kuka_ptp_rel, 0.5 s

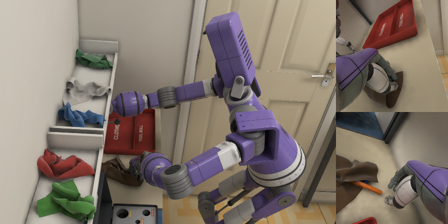R joints 90 12 -45 37 69 -57 -45, 688 -98 42, 0 0 -100, 63 77 0, 20, tips 15 29 124, 21 64 125, 4 64 125, -12 64 122. L joints 108 35 -115 105 51 -28 29, 460 13 15, 0 0 -100, -48 88 -1, 4, tips 14 -35 124, 21 -53 124, 4 -55 124, -13 -51 122. Torso joints 377. Base. Camera 472 1266 1305, -7 -80 -59, -100 1 9

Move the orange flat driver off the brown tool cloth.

R: PTP_REL {A1 -2.02, A2 1.52, A3 -0.25, A4 5.49, A5 0.47, A6 -2.10, A7 -1.09}
R: GRIP(20.9)
L: GRIP(6.3)
